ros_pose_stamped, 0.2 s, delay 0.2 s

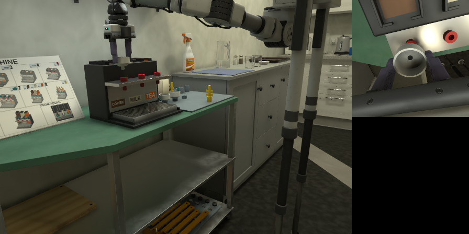R 643 517 1053, 0 -1 -100, 1 -100 1, 55. Base. Camera -147 1172 1103, 61 -74 -27, -78 -63 -3
pose: {position: {x: 0.6427, y: 0.5165, z: 1.0527}, orientation: {x: 1.000, y: 0.004, z: -0.002, w: 0.004}}
gripper: {position: 0.0548}
base: {forward: 0.0000, left: 0.0000, turn_left: 0.000}

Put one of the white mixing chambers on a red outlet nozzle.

pose: {position: {x: 0.6444, y: 0.5139, z: 1.0154}, orientation: {x: 1.000, y: 0.004, z: -0.002, w: 0.004}}
gripper: {position: 0.0448}
base: {forward: -0.0001, left: 0.0001, turn_left: 0.000}
